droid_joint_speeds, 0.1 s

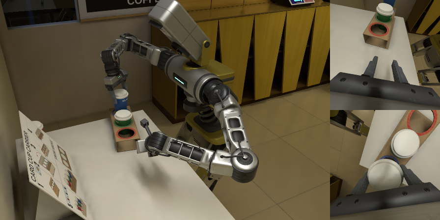R joints 107 73 -97 129 -69 94 -67, 296 -252 147, -16 12 -98, 83 55 -7, 83. L joints 49 66 -58 124 113 -60 124, 325 108 96, -11 -77 -63, -99 16 -1, 40. Torso joints 347. Base. Camera 729 1030 854, -40 -76 -50, -88 47 0

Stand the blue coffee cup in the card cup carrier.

[-0.31, 0.03, -0.15, 0.06, -0.35, -0.29, -0.05, 0.29, 0.00, 0.00, 0.00, 0.00, 0.00, 0.00, 0.00, 0.63, 0.000, 0.000, 0.000, 0.00]
